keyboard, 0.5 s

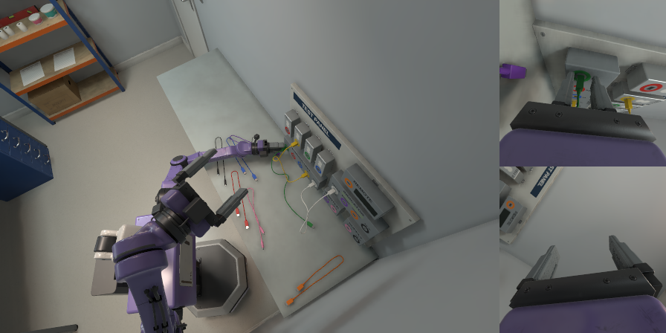R -102 450 212, 62 16 77, -50 -68 55, 94. L 35 1139 678, 100 0 0, 0 -100 0, 33. Base. Camera 1235, -10 89 45, 99 12 0

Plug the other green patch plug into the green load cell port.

L> a86 r73 s7
